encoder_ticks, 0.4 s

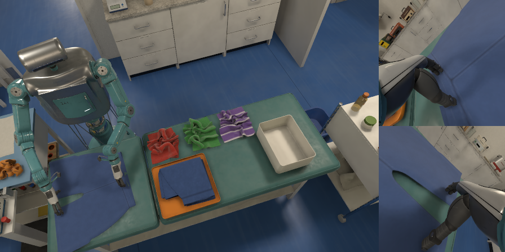R joints 36 23 -34 66 23 -46 19, 587 -252 703, 0 0 -100, 100 8 0, 96, tips 15 -28 114, 21 122 114, 4 122 115. L joints 31 11 -37 76 -2 -61 44, 554 136 714, 1 0 -100, -100 -8 -1, 80, tips 15 1 124, 21 -94 125, 4 -94 125. Torso joints 303. Base. Camera 1292 487 2253, -54 10 -84, 28 96 -7
2452,2314,1660,2800,2307,1530,2262,96,15,-28,114,21,122,114,4,122,115,2400,2175,1623,2918,2023,1357,2544,80,15,1,124,21,-94,125,4,-94,125,303,0,0,2048

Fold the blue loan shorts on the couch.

2455,2309,1658,2784,2308,1539,2258,96,15,-26,115,21,119,116,4,121,116,2402,2172,1622,2907,2024,1363,2544,76,16,-3,125,21,-91,126,4,-92,125,302,0,0,2048
